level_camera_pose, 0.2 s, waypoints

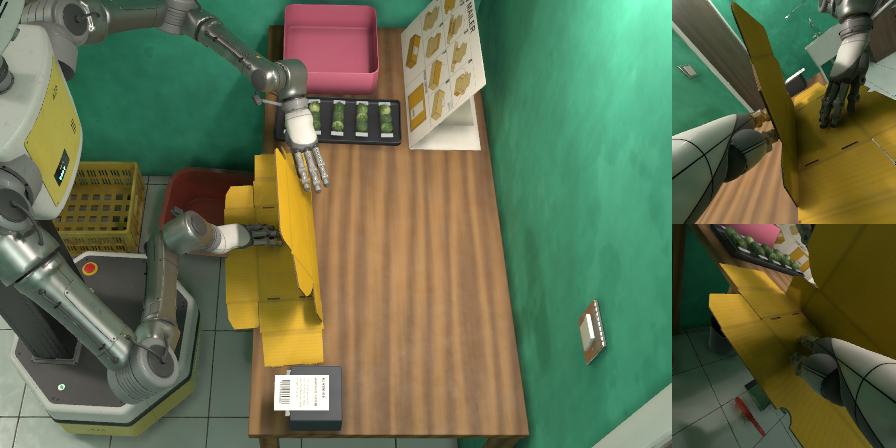R -187 1631 897, -2 100 -1, 88 2 47, 42, tips 31 105 101, 29 156 104, 5 170 105, -19 157 104. L -30 1551 1098, 9 96 -26, -30 27 92, 41, tips 30 -103 102, 30 -155 104, 5 -165 110, -19 -156 105. Base. Camera 2418, 3 85 52, 100 -4 0
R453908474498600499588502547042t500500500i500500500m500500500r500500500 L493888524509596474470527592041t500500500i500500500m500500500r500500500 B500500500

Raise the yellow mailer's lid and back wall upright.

R453910474493600496588508546027i500498502m500483517r500496504 L480892524507598481471521593039t500499499i499500500m500500501
